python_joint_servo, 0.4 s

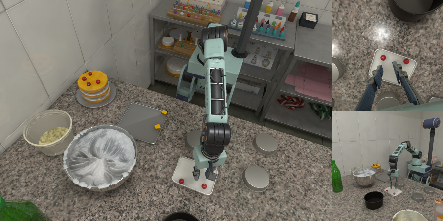R joints -5 58 17 56 -16 69 -13, 667 145 945, -1 -1 -100, 56 -83 0, 33. Torso joints 382. Base. Camera 1096 137 1784, -61 -22 -76, -37 93 3
arm.servo_j([-0.087, 1.005, 0.302, 0.972, -0.274, 1.211, -0.234])
arm.gripper.move(0.033)
torso.move(0.382)
base.move(0.000, 0.000, 0.000)

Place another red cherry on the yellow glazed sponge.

arm.servo_j([-0.121, 1.055, 0.301, 0.908, -0.282, 1.215, -0.236])
